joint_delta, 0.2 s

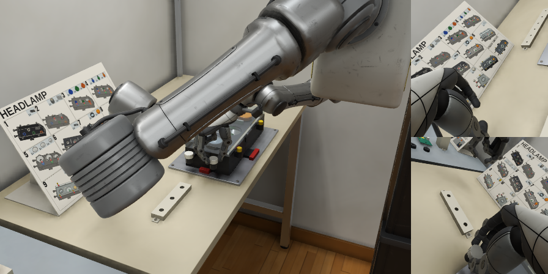R joints 9 30 -63 127 -2 -74 42, 396 -42 81, -1 1 -100, 85 52 -1, 17, tips 16 33 134, 26 67 135, 7 65 134, -11 47 60. L joints 37 60 -72 124 21 -53 59, 534 180 144, 0 0 -100, -88 48 0, 13, tips 16 -30 122, 18 -72 123, 7 -47 80, -11 -44 71. Torso joints 891. Base. Camera -32 906 694, 38 -80 -47, -90 -43 -1

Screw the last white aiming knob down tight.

R426363526441292353660486t500504499i499499499m500500499r500499500 L500500500498501501499499t500500500i500500500m500500499r500500500 B500500500
